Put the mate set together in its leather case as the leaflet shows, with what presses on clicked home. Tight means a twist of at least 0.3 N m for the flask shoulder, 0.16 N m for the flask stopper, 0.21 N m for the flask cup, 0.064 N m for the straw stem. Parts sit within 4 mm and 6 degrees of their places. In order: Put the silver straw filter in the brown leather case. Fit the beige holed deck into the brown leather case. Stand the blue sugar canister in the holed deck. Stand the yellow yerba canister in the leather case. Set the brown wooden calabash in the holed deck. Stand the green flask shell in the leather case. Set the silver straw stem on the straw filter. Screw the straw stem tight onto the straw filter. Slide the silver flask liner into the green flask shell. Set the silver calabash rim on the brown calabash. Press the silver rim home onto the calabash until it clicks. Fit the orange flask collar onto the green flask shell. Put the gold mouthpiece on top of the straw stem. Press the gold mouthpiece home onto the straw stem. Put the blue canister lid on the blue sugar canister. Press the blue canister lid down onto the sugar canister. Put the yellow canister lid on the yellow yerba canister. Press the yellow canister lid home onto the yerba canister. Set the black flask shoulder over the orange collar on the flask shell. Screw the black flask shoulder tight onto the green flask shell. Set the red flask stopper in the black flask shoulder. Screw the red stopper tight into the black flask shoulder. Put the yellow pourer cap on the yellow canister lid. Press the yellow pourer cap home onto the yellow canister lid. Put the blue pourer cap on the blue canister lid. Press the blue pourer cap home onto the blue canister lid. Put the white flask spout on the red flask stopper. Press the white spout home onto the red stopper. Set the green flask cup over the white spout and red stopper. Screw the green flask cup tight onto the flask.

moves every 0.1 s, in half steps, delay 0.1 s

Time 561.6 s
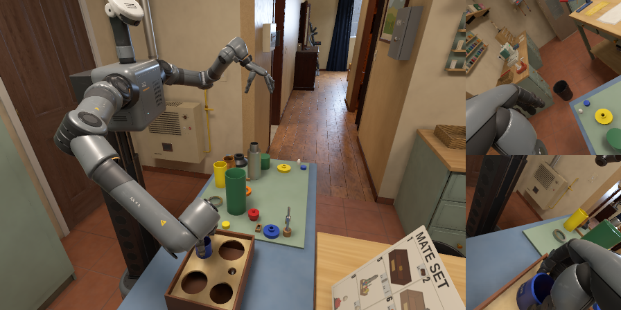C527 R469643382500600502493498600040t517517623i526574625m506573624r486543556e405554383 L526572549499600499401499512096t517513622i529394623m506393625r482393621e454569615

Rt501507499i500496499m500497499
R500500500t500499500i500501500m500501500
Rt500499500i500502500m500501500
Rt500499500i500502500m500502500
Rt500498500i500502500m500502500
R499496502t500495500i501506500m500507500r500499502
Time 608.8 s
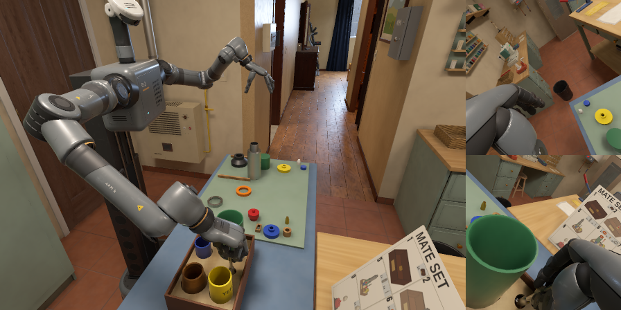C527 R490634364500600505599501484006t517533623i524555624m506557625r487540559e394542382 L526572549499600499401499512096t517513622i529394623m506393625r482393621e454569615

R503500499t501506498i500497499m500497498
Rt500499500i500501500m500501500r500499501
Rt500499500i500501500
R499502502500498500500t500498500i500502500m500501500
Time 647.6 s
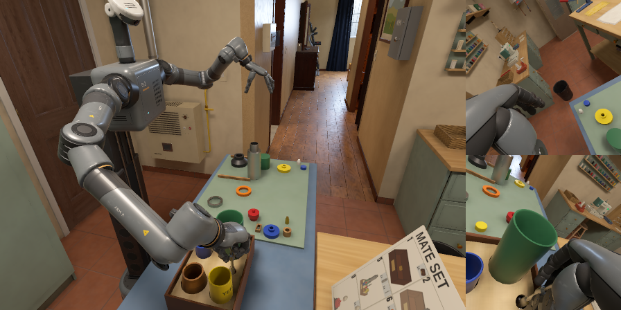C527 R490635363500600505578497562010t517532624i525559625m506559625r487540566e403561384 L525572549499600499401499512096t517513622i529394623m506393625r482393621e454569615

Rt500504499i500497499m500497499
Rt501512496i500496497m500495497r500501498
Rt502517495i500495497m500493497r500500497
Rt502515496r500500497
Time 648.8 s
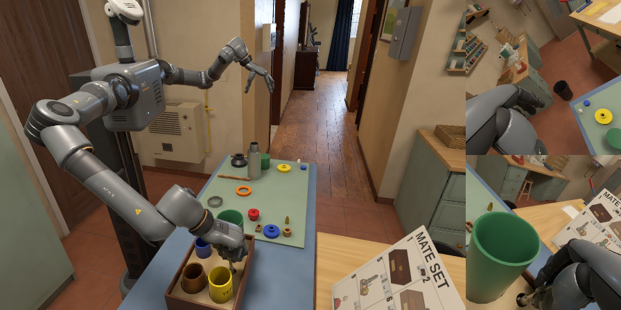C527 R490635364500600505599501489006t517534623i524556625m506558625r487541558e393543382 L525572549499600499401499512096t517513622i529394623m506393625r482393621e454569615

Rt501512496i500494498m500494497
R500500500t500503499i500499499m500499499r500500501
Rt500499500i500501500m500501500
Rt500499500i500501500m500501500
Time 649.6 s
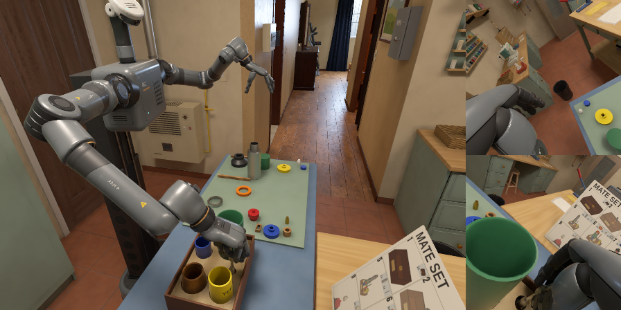C527 R490635364500600505600501498013t516531624i525560625m506562625r487541558e392548382 L526572549499600499401499512096t517513622i529394623m506393625r482393621e454569615

R497500497500414496500t500496500r500499506
R503500497498402495500i500503500r500500505
R507500503499432497500r500500503
Rt500504500i500498500m500498500r500500502
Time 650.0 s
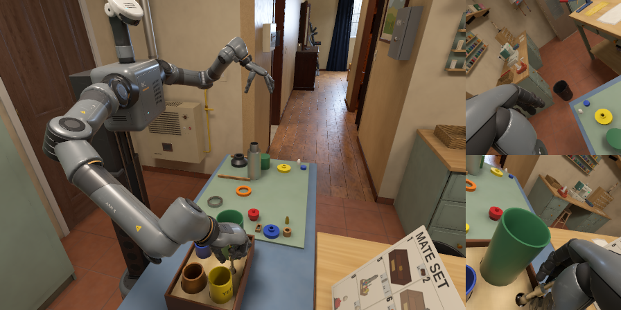C527 R490634363501600505581496558025t516526624i525568625m506568624r487540565e402561384 L525572549499600499401499512096t517513622i529394623m506393625r482393621e454569615

R501500503500496500500t500506500i500495500m500496500
R497500501m500496500r500500501
Rt500505500i500495500m500495500
Rt501499500i500495500m500495500
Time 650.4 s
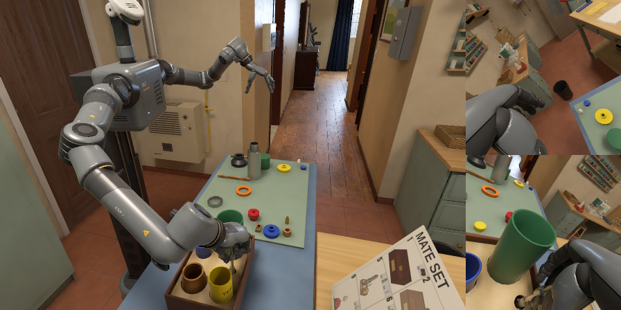C527 R490634363500600506578496562016t516531624i525563625m506564624r487540566e403561384 L525572549499600499401499512096t517513622i529394623m506393625r482393621e454569615

Ri500495500m500495500
Ri500495500m500495500
Ri499495500m500495500
Ri499494500m500495500
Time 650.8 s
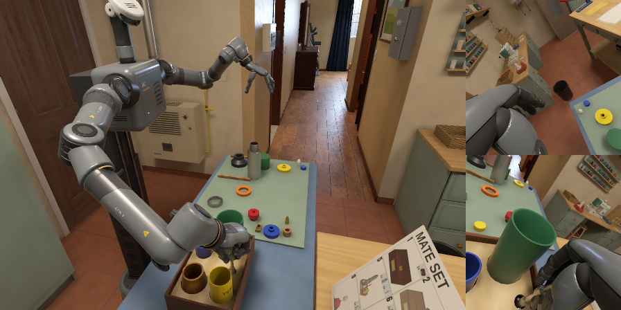C527 R491635363500600506578496562012t517529624i524557625m506558624r487540567e403561384 L526572549499600499401499512096t517513622i529394623m506393625r482393621e454569615

Ri500499500m500495500
Rt500505499i500498499m500499499
R500500500499506502500t501513497i500495498m500498498r500500498
R501500498498544504500t501516495i499493497m500496497r500500497
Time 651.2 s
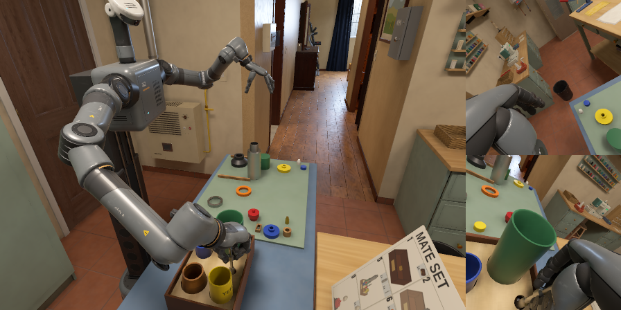C527 R491635363500600506579496562010t517529624i524555625m506555625r487540567e402561384 L526572549499600499401499512096t517513622i529394623m506393625r482393621e454569615

R501500498498584505500t501514496r500500497
R500500500500590504500t502514496i499492497m500493497r500500497
R500500500499578502500t502515496i499491497m500492497r500500497
R504500500499568502500t503517495i499490497m500491496r500500497
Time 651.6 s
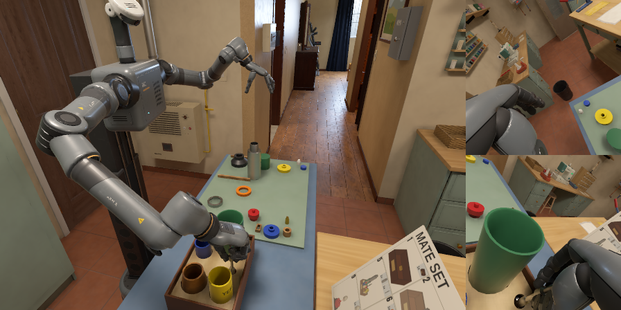C527 R491635363499600505599501511007t516531623i524555625m506555624r487540563e393549382 L525572549499600499401499512096t517513622i529394623m506393625r482393621e454569615

R505500498499550502500t503519494i499490496r500500497
R505500498500524500500r500500497
Rt502510497i500495498m500496498r500500499
R500500500t501500500i500501500m500499500r500500502
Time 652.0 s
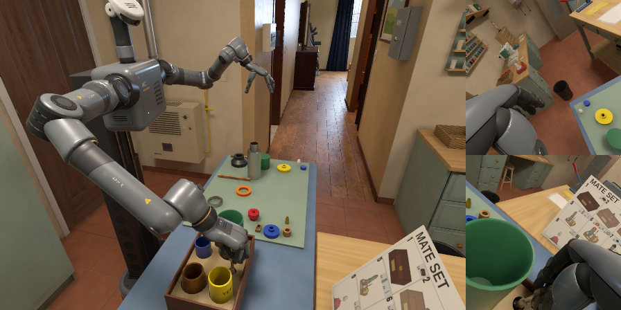C527 R492635363499600505598502481007t516531623i524554625m506555624r487540559e394544382 L526572549499600499401499512096t517513622i529394623m506393625r482393621e454569615

R500502500t500499500i500501500m500501500
Rt500498500i500501500m500502500
R497500501500484500500t500498500i500502500m500502500
R493500501501458498500t500498500i500503500m500503500
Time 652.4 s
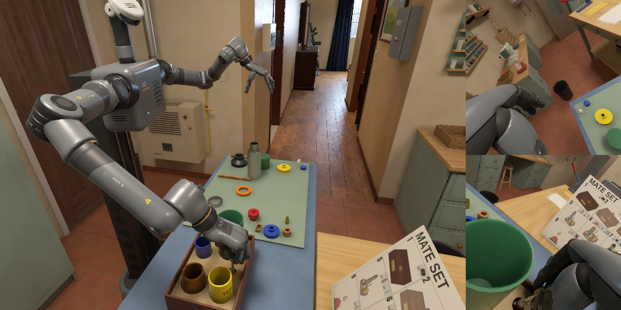C527 R492635363499600505599501483011t516529624i524556625m506557625r487540561e394545382 L526572549499600499401499512096t517513622i529394623m506393625r482393621e454569615

R487498500501440498500t500493500i501512500m500511500r500500502
R487496499502426496500t501496500r500500504
R496498498500408496500t501499500m500507500r500500504
R504500500500408496500t501502500i500502500m500502500r500500503
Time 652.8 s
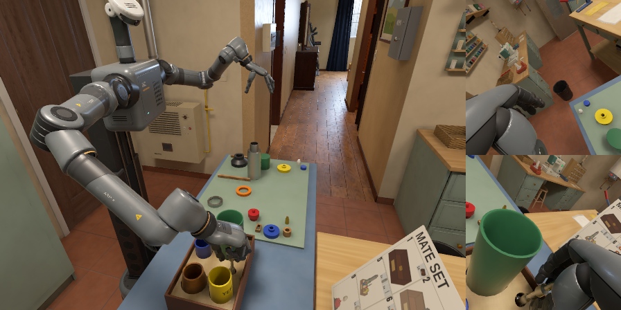C527 R489634363499600505595499532027t516524624i525567625m506567625r487540564e397556383 L525572549499600499401499512096t517513622i529394623m506393625r482393621e454569615

R507500503501446498500t500502500r500500502
R505500504500482500500t500506500i500495500m500496500
R499500502i499494500m500495500
R497500501t500505500i499494500m500494500
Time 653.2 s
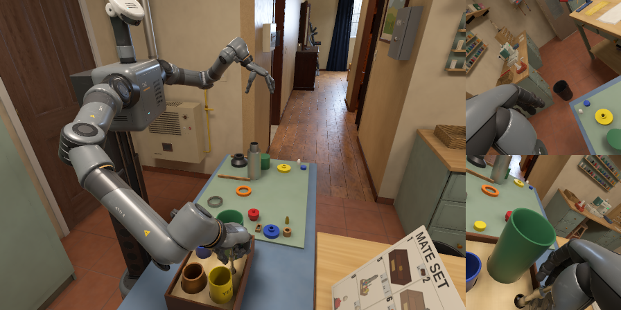C527 R491635363499600505578497563021t517528624i525565625m506566625r487540566e403561384 L526573549499600499401499512096t517513622i529394623m506393625r482393621e454569615

Rt500504500i499494500m500494500
Rt500504500i499494500m500494500
Rt500504500i499493500m500494500
Rt500499500i499493500m500499500
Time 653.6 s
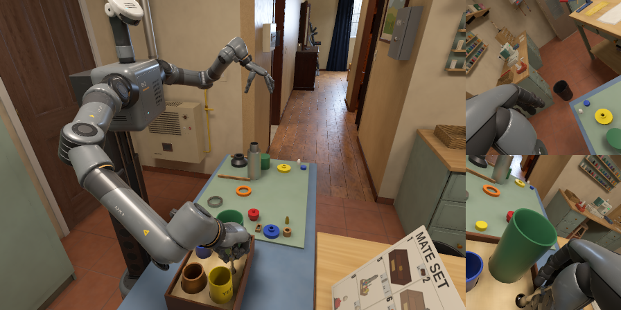C527 R490635363499600505578497562010t517532624i524558625m506559625r487540566e403561384 L526572549499600499401499512096t517513622i529394623m506393625r482393621e454569615

Rt500505498i500497498m500497498
Rt501513496i500495497m500494497r500500498
Rt502518495i500495497m500493497r500500497
Rt502514496m500494497r500500497
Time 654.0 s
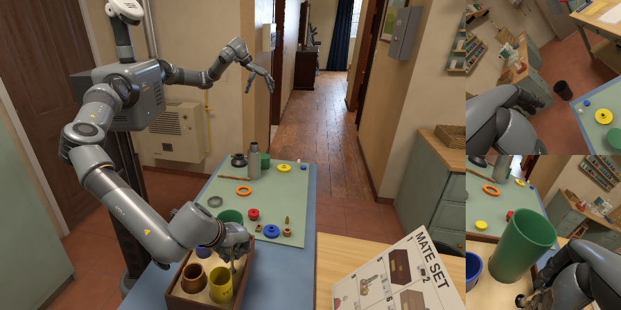C527 R490635363499600505578498562007t517533623i524555625m506558625r487540565e403561384 L526572549499600499401499512096t517513622i529394623m506393625r482393621e454569615

R500498500500516500500r500500497
R496498500499558502500m500493497r500500497
R493498501500590504500r500500497
R495498502501586503500t501513496i500494498r500500497
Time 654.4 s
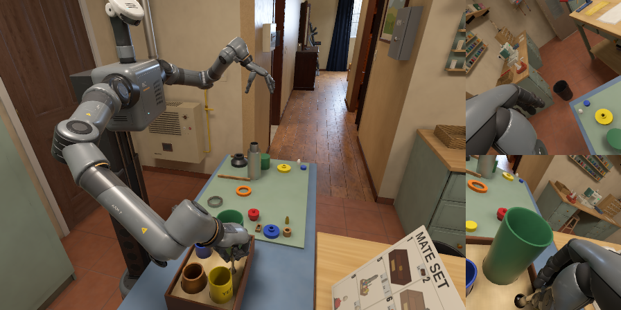C527 R490635363499600505593499537007t517534623i524555625m506558625r487540561e394553382 L526572549499600499401499512096t517513622i529394623m506393625r482393621e454569615

R501498503499570502500t502515495i499493497m500491496
R505498502499564502500t502517494i499492497r500501498
R506498501500546500500r500501498
R504498500502520501500
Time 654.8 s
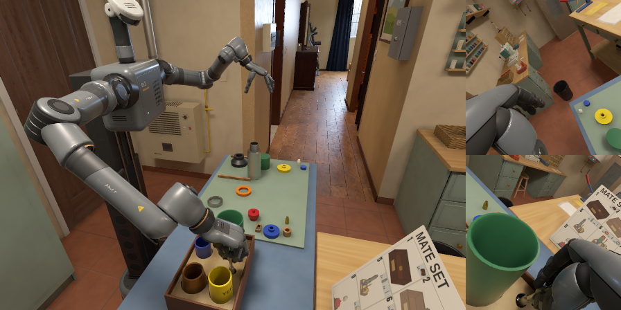C527 R490635364500600505599501485006t517534623i524555624m506558625r487541558e393543382 L526572549499600499401499512096t517513622i529394623m506393625r482393621e454569615

R503498499t501508498i500496499m500495498r500499500
R500500500500500500500t500499500i500500499m500499500r500499501
Rt500499500i500501500m500501500
Rt500499500i500502500m500502500
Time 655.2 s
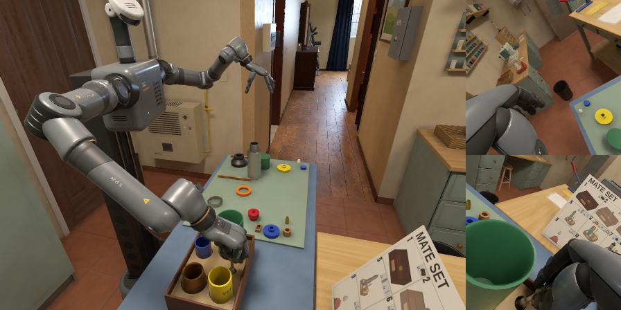C527 R491635364500600506598501480009t516532624i524556624m506559625r487540558e393543382 L526572549499600499401499512096t517513622i529394623m506393625r482393621e454569615

R498500499500482500500t500498500i500502500m500502500
R496500498501454498500t500497500i500503500m500503500
R493498497500436496500t500493500i501510500m500507499r500500504
R494498495500426496500t500495500r500500505
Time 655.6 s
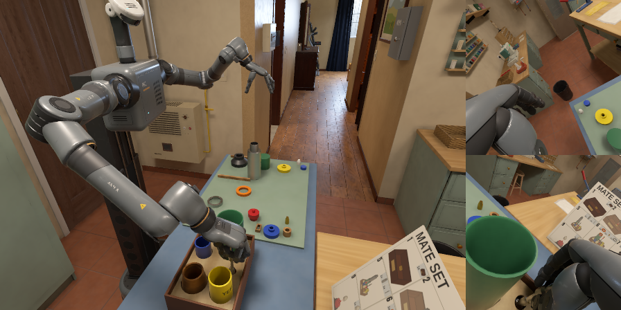C527 R490635364499600506600501503015t516530624i525559625m506562625r487540559e393549382 L526572549499600499401499512096t517513622i529394623m506393625r482393621e454569615

R500500496500408496500t500498500r500500505
R504500500500410496500r500500504
R506500505499448497500r500500503
Rt500506500i500496500m500496500r500500502
